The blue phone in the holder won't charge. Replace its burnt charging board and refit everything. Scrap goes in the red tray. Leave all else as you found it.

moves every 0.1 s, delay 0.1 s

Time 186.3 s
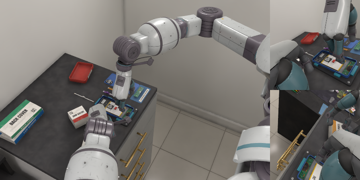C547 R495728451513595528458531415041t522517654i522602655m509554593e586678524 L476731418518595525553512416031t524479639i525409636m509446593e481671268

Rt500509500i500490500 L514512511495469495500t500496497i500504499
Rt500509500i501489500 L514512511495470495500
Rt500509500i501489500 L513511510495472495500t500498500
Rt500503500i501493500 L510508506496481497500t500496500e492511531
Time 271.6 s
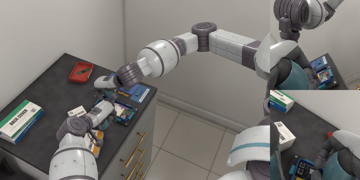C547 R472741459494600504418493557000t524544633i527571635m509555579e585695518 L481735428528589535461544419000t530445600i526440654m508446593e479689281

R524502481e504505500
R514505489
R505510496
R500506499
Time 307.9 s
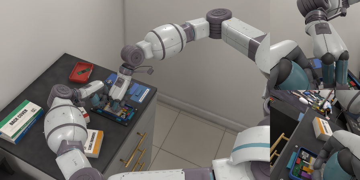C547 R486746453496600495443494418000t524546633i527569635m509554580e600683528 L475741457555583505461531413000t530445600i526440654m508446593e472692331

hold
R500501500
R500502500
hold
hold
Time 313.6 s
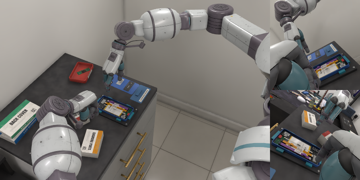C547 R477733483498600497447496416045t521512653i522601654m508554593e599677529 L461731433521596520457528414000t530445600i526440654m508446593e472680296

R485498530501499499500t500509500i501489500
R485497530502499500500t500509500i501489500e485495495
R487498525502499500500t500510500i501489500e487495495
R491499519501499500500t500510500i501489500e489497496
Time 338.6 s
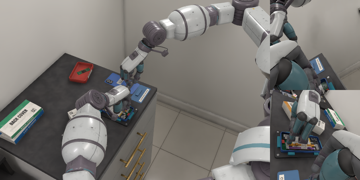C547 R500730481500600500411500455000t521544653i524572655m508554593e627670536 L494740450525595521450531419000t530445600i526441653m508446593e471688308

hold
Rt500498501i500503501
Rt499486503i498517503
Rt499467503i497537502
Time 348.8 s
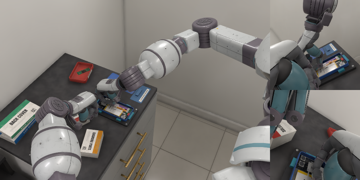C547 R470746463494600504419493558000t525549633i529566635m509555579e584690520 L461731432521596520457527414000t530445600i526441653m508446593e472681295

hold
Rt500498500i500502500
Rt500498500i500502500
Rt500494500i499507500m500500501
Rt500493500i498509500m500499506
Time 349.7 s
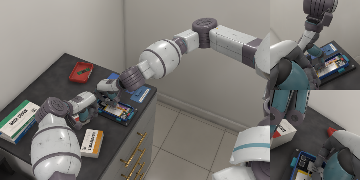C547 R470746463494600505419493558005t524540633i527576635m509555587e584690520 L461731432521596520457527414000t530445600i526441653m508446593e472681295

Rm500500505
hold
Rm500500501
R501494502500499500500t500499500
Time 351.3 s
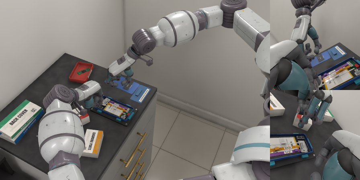C547 R486736484498600501407499463004t524541633i527575635m509554593e617669534 L465735454524595521454530416000t530445600i526441653m508446593e470685319

R512499519499475498500 L505517525501501500500
R510498515499479498500 L501517510
R505497507499487499500 L499510501
R502499501
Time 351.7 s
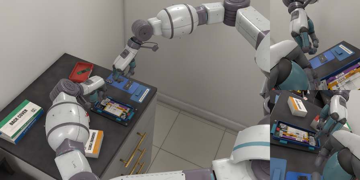C547 R491735491499600500425499434004t524541633i527575635m509554593e618670535 L467741464524595521453531417000t530445600i526441653m508446593e471689326

hold
L501500500
hold
hold
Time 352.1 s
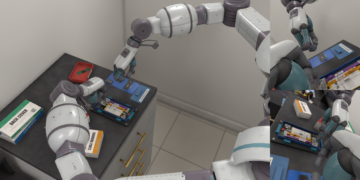C547 R491735491499600499426499433004t524541633i527575635m509554593e618671534 L467742463524595522453531417000t530445600i526441653m508446593e471690326

R500501500
R500501501
hold
hold
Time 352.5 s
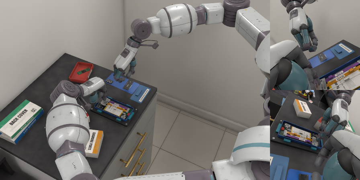C547 R491735491499600499426499433004t524541633i527575635m509554593e618671534 L467742463524595522453531417000t530445600i526441653m508446593e471689326

L500503500
L500505499
L500506499e500500500
L500505499500499500500e499499499
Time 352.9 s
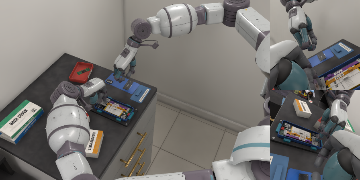C547 R491735491500600499426499433004t524541633i527575635m509554593e618671534 L467743463524595522453531417000t530445600i526441653m508446593e471690326

L500503499500495500500
L501504498500492500500i499497501
R500500500501500500500 L501509499500494500500
L500515499i499497501
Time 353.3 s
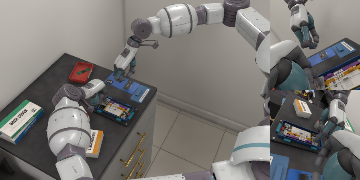C547 R491735491499600500426500433004t524541633i527575635m509554593e618671534 L467744462522594524460531414000t530445600i526440653m508446593e471690322

L500521500
L500524501i500497501
L500516501
R497501502 L500507501e498496499
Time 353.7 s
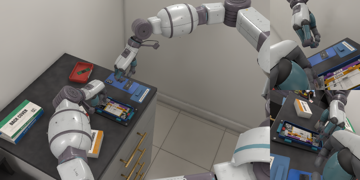C547 R492735491499600500426500433004t524541633i527575635m509554593e618671534 L467744462523594525460532414000t530445600i526439654m508446593e472691322

L501497501i499497501e497491499
L501490501i499498501e498490499
L501489501i500503499
Li501504499
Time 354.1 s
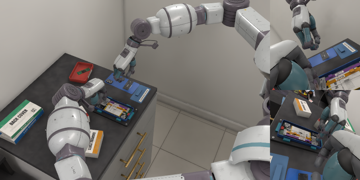C547 R491735492500600500426500433004t524541633i527575635m509554593e618671535 L466742463522595524460531414000t530445600i525436655m508446593e471689322

hold
hold
hold
hold
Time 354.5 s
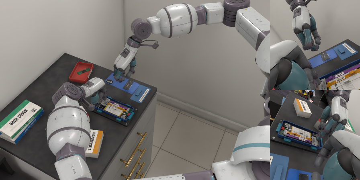C547 R491735491500600500426500433004t524541633i527575635m509554593e618670534 L467741462522595524460531414000t530445600i526440654m508446593e470688322

R504513505499490500500t500496500i500504500 L501492499
R507525509499480501500t500493500i499507500 L502485495
R506530508499483501500t500493500i499507500e493514497 L504486480
R502526504499492500500e494509498 L508491462499501500500
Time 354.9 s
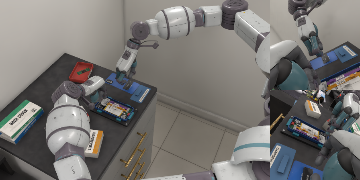C547 R493744494498600499441498420013t524535633i526582635m509554593e616675533 L468737459522595523460531414000t530445600i526440654m508446593e470686317

R501516500500497499500 L510493450499501501500
L512493448499501500500e506490451
L512494449498501500500e508489453
L511495452498502500500e509491456
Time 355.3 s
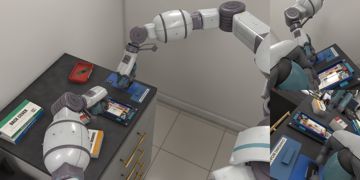C547 R493747494499600499443498418015t524533633i526583635m509554593e615676533 L472734440521595522459529414000t530445600i526440654m508446593e471683301

L510498461
L506498473499501499500
L503498486
hold
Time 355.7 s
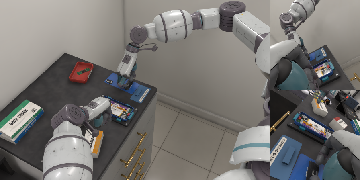C547 R493747494499600499443498418015t524533633i526583635m509554593e615676533 L475732424521596521457528414000t530445600i526440654m508446593e475680284

hold
hold
hold
hold
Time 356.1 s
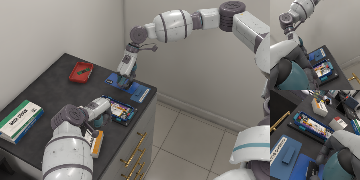C547 R493748494499600499443498418015t524533633i526583635m509554593e615676533 L475732425521596520457528414000t530445600i526440654m508446593e475680284

R500499499 L500500499
R499499499
hold
hold
hold
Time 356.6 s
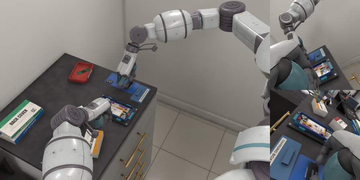C547 R493747494499600499443499418015t524533633i526583635m509554593e615676533 L475732424521596520457528414000t530445600i526440654m508446593e475680284

R499500504
R498500509
R498500507
hold
hold
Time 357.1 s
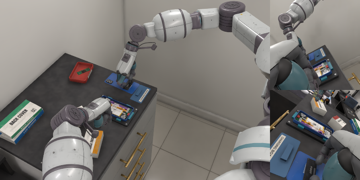C547 R493747496499600499443498418015t524533633i526583635m509554593e614677533 L475732424521596520457528414000t530445600i526440654m508446593e475680284

hold
R499503500500499500500
R499506500500498500500
R499507500500497500500
R499506500
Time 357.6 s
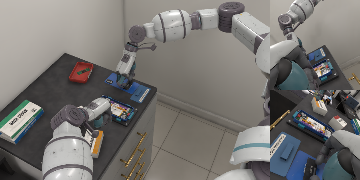C547 R492749496499600499444498417015t524533633i526583635m509554593e614677533 L475732424521596520457528414000t530445600i526440654m508446593e475680284

R499504500500499500500
L500499500
hold
L500500500
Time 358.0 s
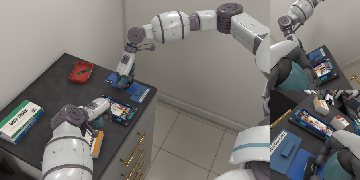C547 R492750496499600499446498416015t524533633i526583635m509554593e613678532 L475732424521596520457528414000t530445600i526440654m508446593e475680284

Rt500501500i500499500
Rt500505500i501496500
hold
Ri501496500
Ri500496500
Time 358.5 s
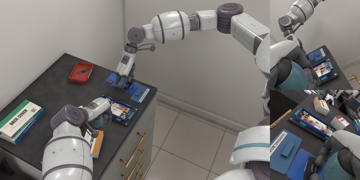C547 R492750496499600499446498416009t524538633i527579635m509554593e613678532 L475732424521596520457528414000t530445600i526440654m508446593e475680284

Ri500496500
Rt500498500i500499500
Rt500502498i500497498m500500498
Rt501505497i501495497m500499496
Rt501508497i502492497
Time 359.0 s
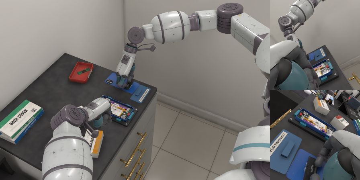C547 R492750496499600499446498416008t524537633i526577635m509554592e613678532 L475732424521596520457528414000t530445600i526440654m508446593e475680284

Rm500500496
Ri501492497m500500496
Rt501509497m500500496
Rm500500496
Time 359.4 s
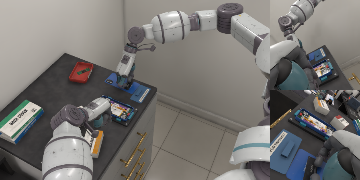C547 R492750496499600499446498416008t524537633i527577635m509554586e613678532 L475732424521596520457528414000t530445600i526440654m508446593e475680284

hold
R500500500m500500496
R500495500
R500488499
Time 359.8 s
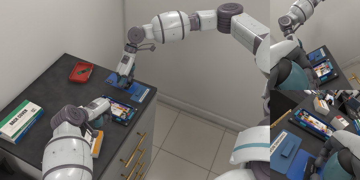C547 R492749496499600499446498416008t524537633i526577635m509554581e613678532 L475732424521596520457528414000t530445600i526440654m508446593e475680284

R500483498m500501498
R500482493
R499486479e498492501
R499492464500501500500e495494500
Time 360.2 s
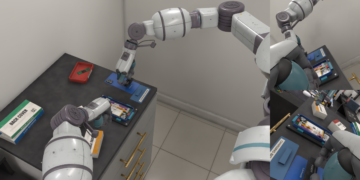C547 R492743494499600499446498416008t524537633i526577635m509555579e613676533 L475732424521596520457528414000t530445600i526440654m508446593e475680284

R499497456e493498499
R499499454499501500500e491500498
R500500454e489501497
R500499454500501500500e488500497
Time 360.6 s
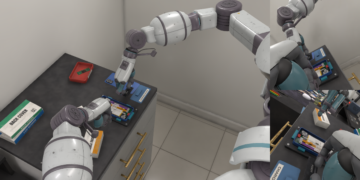C547 R491742475499600499444498417008t524537633i526577635m509555579e610675532 L475732424521596520457528414000t530445600i526440654m508446593e475680284

R500500453e485501496
R499500455500501500500e484501496
R499500460499501501500e486501496
R500501468
